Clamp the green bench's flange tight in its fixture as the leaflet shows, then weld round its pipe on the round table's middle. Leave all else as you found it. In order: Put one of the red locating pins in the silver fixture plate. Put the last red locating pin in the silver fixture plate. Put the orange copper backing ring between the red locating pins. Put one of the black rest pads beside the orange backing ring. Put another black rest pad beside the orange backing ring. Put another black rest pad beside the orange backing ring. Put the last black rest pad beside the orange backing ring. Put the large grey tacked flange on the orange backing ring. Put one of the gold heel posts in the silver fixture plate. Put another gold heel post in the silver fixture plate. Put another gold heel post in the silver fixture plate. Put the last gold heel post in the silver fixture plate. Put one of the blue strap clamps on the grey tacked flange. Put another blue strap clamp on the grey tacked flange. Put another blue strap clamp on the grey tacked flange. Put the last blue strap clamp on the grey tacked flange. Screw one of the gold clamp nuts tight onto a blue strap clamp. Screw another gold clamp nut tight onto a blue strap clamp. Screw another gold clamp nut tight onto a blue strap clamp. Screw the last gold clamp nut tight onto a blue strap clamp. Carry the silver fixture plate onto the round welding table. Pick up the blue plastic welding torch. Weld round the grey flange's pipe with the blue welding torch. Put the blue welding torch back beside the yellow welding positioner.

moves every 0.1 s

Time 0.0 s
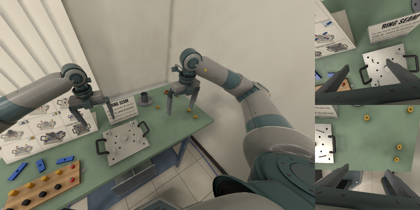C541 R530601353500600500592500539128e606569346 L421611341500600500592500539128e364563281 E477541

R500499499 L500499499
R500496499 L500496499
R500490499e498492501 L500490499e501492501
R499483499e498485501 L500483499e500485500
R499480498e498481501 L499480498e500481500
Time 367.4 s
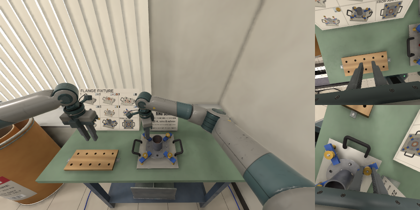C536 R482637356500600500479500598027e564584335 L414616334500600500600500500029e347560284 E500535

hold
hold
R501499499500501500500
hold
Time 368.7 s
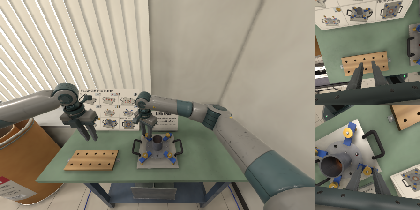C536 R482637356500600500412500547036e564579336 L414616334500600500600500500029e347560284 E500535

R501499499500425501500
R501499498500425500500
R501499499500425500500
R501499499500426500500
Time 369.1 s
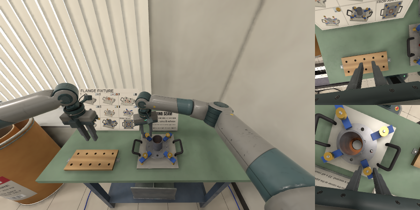C536 R482637356500600500406500467036e565575337 L414616334500600500600500500029e347560284 E500535

R501499499500426500500
R501499499500426500500
R501499499500425500500
R501499499500425500500
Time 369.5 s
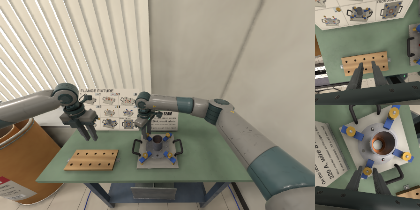C536 R482637356501600500460500408036e565571337 L414616334500600500600500500029e347560284 E500535

R501499499500425500500
R501499499500425500500
R501498499500425500500
R501499499499425500500
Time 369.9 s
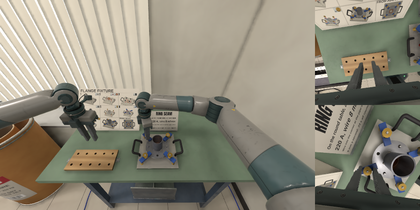C536 R482637356501600501540500408036e565569337 L414616334500600500600500500029e347560284 E500535

R501499499499425500500
R501499499499426500500
R501499499500426500500
R501499499500425500500
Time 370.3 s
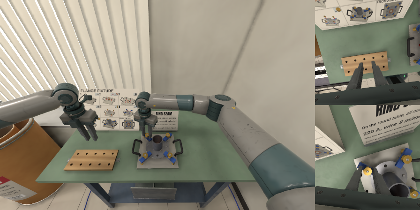C536 R482637356500600500594500467036e565567338 L414616334500600500600500500029e347560284 E500535

R501499499500425500500
R501499499500425500500
R501499499500425500495
R501499499500425500500
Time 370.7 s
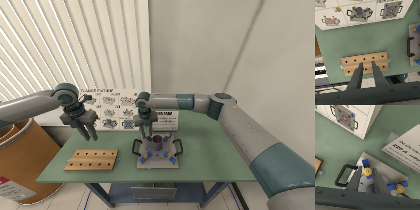C536 R482637356500600500588500547032e565565338 L414616334500600500600500500029e347560284 E500535

R501499499500429500500
R501499499500448500500
hold
hold
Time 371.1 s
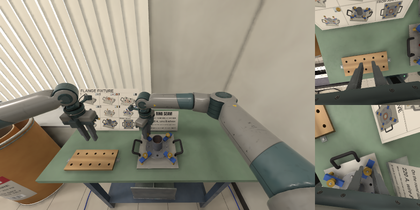C536 R482637356500600500543500590031e566564338 L414616334500600500600500500029e347560284 E500535

hold
hold
hold
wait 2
R501499499500523500485
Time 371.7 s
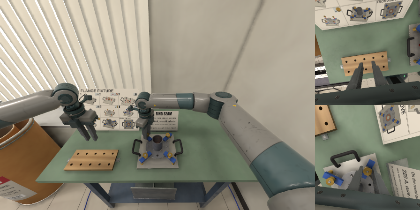C536 R482637356500600500541500591031e566564338 L414616334500600500600500500029e347560284 E500535

R501499499500545500500
R501499499500565501500
R501499499500572501500
R501499499500574500500e500510499
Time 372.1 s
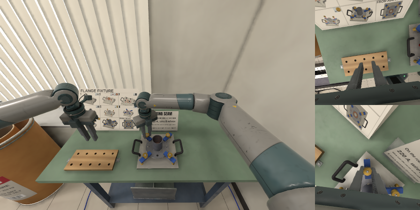C536 R482637356500600500589500546026e566565338 L414616334500600500600500500029e347560284 E500535

R501498499500574500500
R501498499500575500500
R501498499500575500500
R501498499500575500500
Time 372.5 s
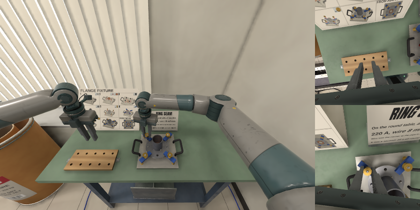C536 R483637356500600500594500467026e566567338 L414616334500600500600500500029e347560284 E500535

R501498499500575500500
R501498499500575500500
R501498499500575500500
R501498499500575500500
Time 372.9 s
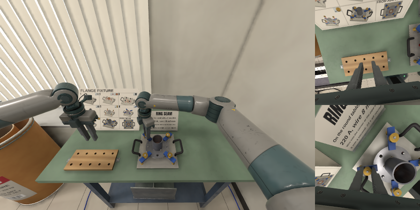C536 R483637356500600500539500408026e566569337 L414616334500600500600500500029e347560284 E500535

R501498499500574500500
R501498499500574500500
R501498499500575500500
R501498499500575500500
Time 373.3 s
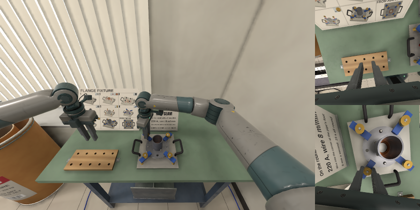C536 R483637356500600499460500408026e565571337 L414616334500600500600500500029e347560284 E500535

R501498499500575500500
R501498499500575500500
R501498499500575500500
R501498499500575500500
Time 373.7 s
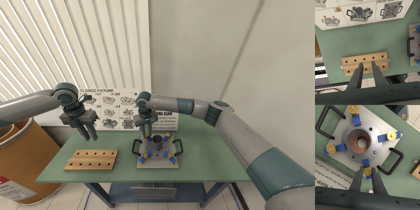C536 R483637356500600499405500467026e565574337 L414616334500600500600500500029e347560284 E500535

R501498499500575500500
R501498499500575500500
R501498499500574499500e496515497
R501498499500574499500
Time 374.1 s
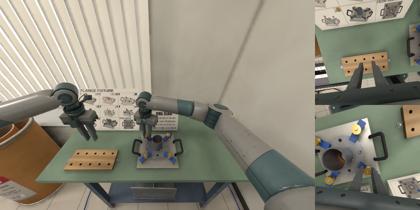C536 R483637356500600500412500547026e565578336 L414616334500600500600500500029e347560284 E500535

R501497499500575499500
R501497499500575500500
R501497499500571500500
R501497499500552500500
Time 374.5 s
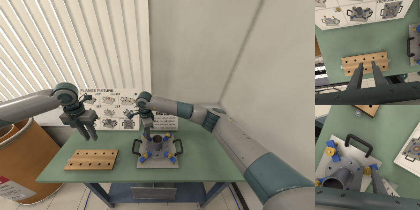C536 R483637356500600500472500596026e564583335 L414616334500600500600500500029e347560284 E500535

R501497499500530500500
hold
hold
hold
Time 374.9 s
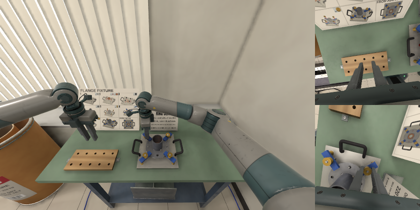C536 R483637356500600500489500599026e564584334 L414616334500600500600500500029e347560284 E500535

hold
R501497499500477500515
R501497499500454500510
R501498499500435500500
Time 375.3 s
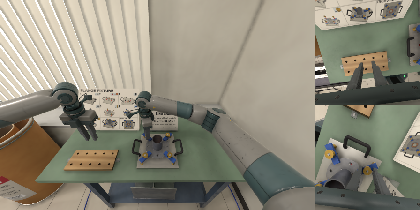C536 R482636356500600500463500593036e564583335 L414616334500600500600500500029e347560284 E500535

R501500499500428500500
R501500499500426500500
R501499499500426500500
R501499499500425500500
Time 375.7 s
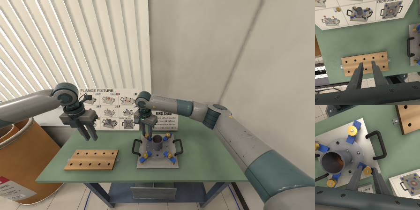C536 R483637356500600500407501537036e564578336 L414616334500600500600500500029e347560284 E500535

R501498499500425501500
R501499498500425501500
R501499499500425501500
R501499499500425500500
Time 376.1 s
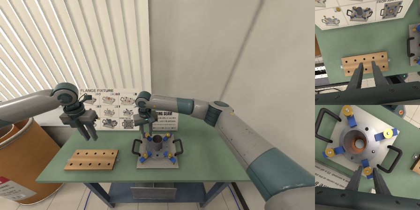C536 R482637356500600500410500457036e565574337 L414616334500600500600500500029e347560284 E500535

R501499499500426500500
R501499499500426500500
R501499499500426500500
R501499499500425500500
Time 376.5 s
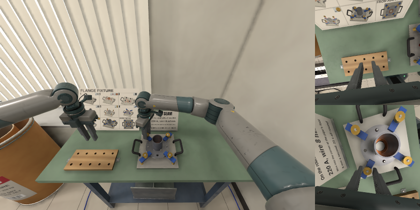C536 R483637356501600500470500405036e565571337 L414616334500600500600500500029e347560284 E500535

R501499499500425500500
R501499499500425500500
R501498499500425500500
R501499499499425500500
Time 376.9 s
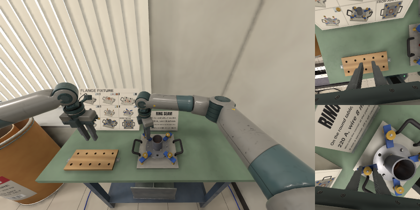C536 R482637356501600501550500413036e565569337 L414616334500600500600500500029e347560284 E500535

R501499499499425500500
R501499499500425500500
R501498499500426500500
R501499499500426500500
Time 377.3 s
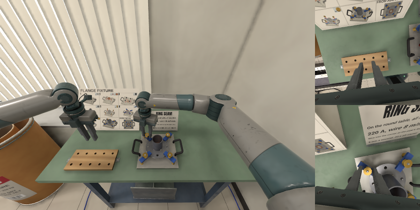C536 R482637356500600500597500477036e566566338 L414616334500600500600500500029e347560284 E500535

R501499499500426500500
R501499499500425500500
R501499499500425500495
R501499499500425500500
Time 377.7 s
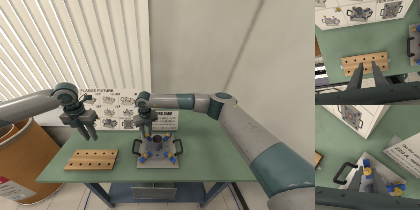C536 R482637356500600500583500556031e566565338 L414616334500600500600500500029e347560284 E500535

R501499499500429500500
R501499499500448500500
R501499499500470500500
hold
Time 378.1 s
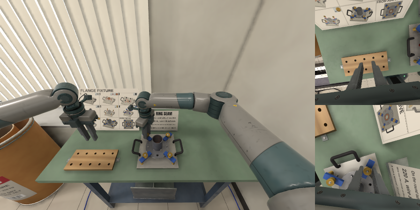C536 R482637356500600500541500591031e566564338 L414616334500600500600500500029e347560284 E500535

hold
hold
hold
R501499499500523500485
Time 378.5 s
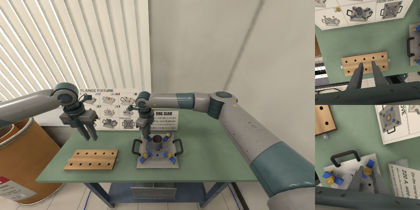C536 R482637356500600500540500591030e566564338 L414616334500600500600500500029e347560284 E500535

R501499499500546500500
R501499499500565500500
R501499499500572500500
R501499499500574500500
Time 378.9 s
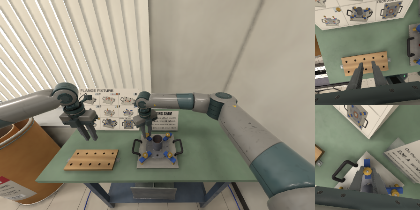C536 R482637356500600500588500547026e566564338 L414616334500600500600500500029e347560284 E500535

R501499499500575500500
R501499499500575500500
R501499499500575500500
R501499499500575500500
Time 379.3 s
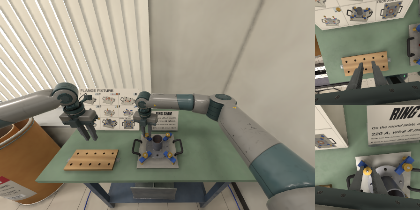C536 R482637356500600500594500467026e566566338 L414616334500600500600500500029e347560284 E500535

R501499499500575500500
R501499499500575500500
R501499499500571500500e498510499
R501499499500552500500
